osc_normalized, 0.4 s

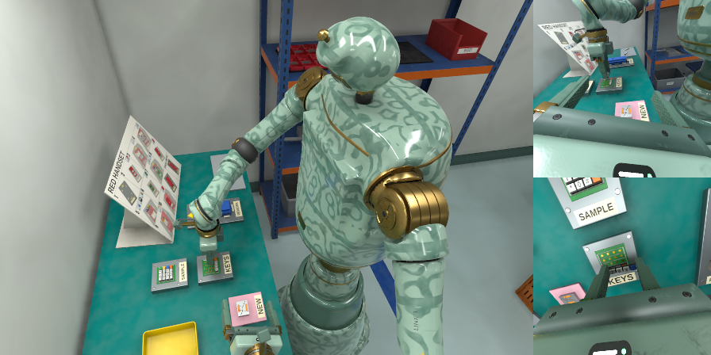R 417 -56 866, 4 -2 -100, -10 -100 1, 46. L 345 179 943, -1 -99 -16, -93 7 -36, 110. Base. Camera 411 575 1748, -19 -71 -67, -97 25 2

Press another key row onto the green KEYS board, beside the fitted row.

[0.014, 0.103, -0.089, -0.004, 0.048, 0.081, 0.35, 0.000, 0.000, 0.000, 0.000, 0.000, 0.000, -1.00, 0.000, 0.000, 0.000]
